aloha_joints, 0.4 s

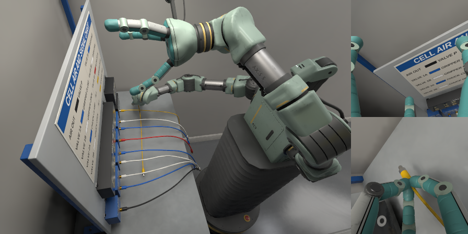R joints 68 38 -64 67 65 -120 -47, 650 -489 920, 22 -67 -71, -22 68 -70, 0, tips 0 -6 145, 9 3 146, -8 3 146. L joints 139 11 -95 67 -139 82 -51, 655 40 1536, 98 0 -17, 0 -100 0, 142, tips 0 82 147, 71 -41 147, -71 -41 147. Torso joints 360. Base. Camera 639 403 1732, -19 -65 -74, -98 20 8
[2.430, 0.185, -1.662, 1.162, -2.418, 1.425, -0.896, 1.00, 0.000, 0.082, 0.147, 0.071, -0.041, 0.147, -0.071, -0.041, 0.147, 1.192, 0.662, -1.122, 1.169, 1.142, -2.086, -0.824, 0.00, 0.000, -0.006, 0.145, 0.009, 0.003, 0.146, -0.008, 0.003, 0.146, 0.360, 0.000, 0.000, 0.000]

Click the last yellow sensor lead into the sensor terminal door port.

[2.430, 0.185, -1.662, 1.163, -2.418, 1.426, -0.896, 1.00, 0.000, 0.082, 0.147, 0.071, -0.041, 0.147, -0.071, -0.041, 0.147, 1.175, 0.773, -1.123, 1.388, 1.133, -2.017, -0.945, 0.00, 0.000, -0.006, 0.144, 0.002, 0.002, 0.142, -0.001, 0.001, 0.142, 0.360, 0.000, 0.000, 0.000]
